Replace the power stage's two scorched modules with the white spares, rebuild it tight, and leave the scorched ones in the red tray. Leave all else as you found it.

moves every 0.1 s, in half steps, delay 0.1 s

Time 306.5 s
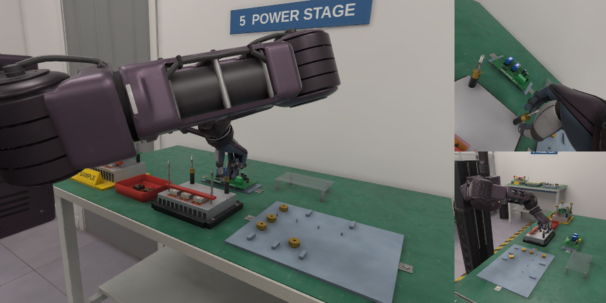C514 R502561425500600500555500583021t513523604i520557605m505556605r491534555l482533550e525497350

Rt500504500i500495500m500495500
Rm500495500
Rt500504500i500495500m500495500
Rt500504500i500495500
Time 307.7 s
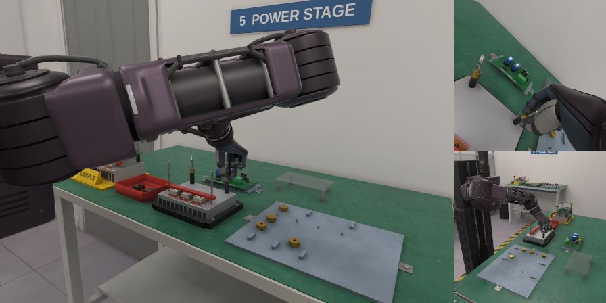C514 R502561425500600500555500583006t513530605i520549605m505547605r492534552l482533547e525497350

hold
R498490499e500490496
R498474499e496478495
R497456498
R496446500t501505498
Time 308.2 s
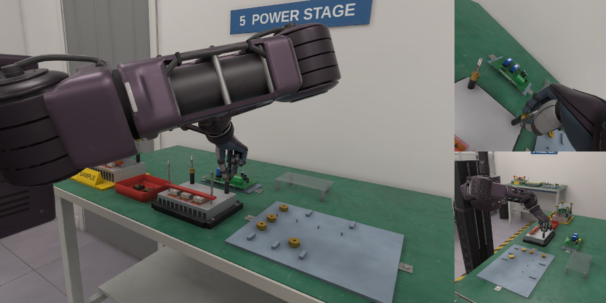C514 R502559425500600500555500583005t513530605i520549605m505547605r492535550l482534545e524495350

R497438501i499497499r500500499
R497438501m500497499
R497444501t500505498
R498462499t500506498
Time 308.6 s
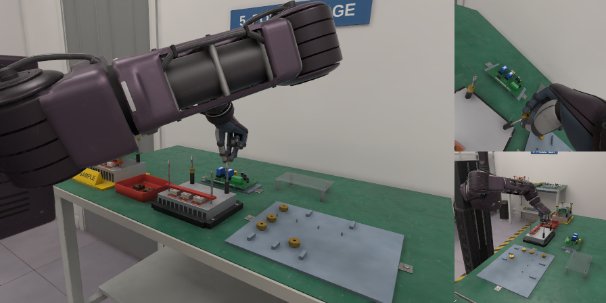C514 R501546425500600500555500583005t513530604i520549605m505546605r492535550l482534545e524490348

R498476499l500500499
R498486499r500501499
R495492492
R487500478e504492486
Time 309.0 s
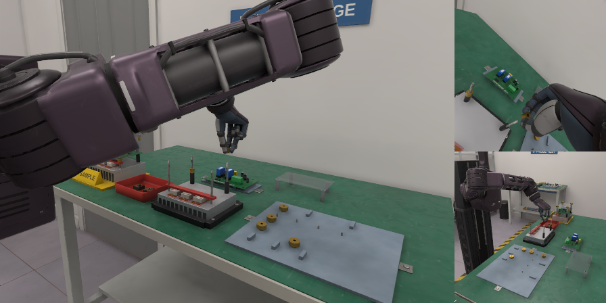C514 R502542424500600500555500583005t513530604i520549605m505546605r492535549l482534544e523487347

R478508462e505492480
R472514449e504484474
R468516444e502482473
R470516445e504486474
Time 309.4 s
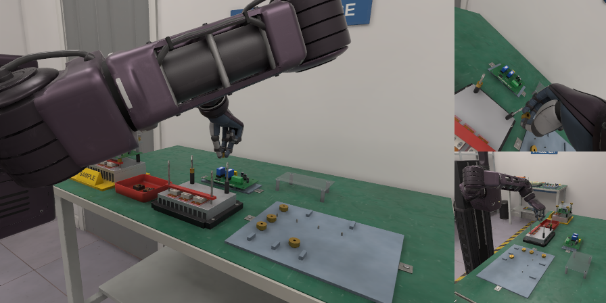C514 R498543418501600500555499583005t513530604i520549605m505546605r492536549l482534544e524486344

R475514452t501507498i499496499e505496480
R480512463e502496485
R485508475e499492490
Re499492495
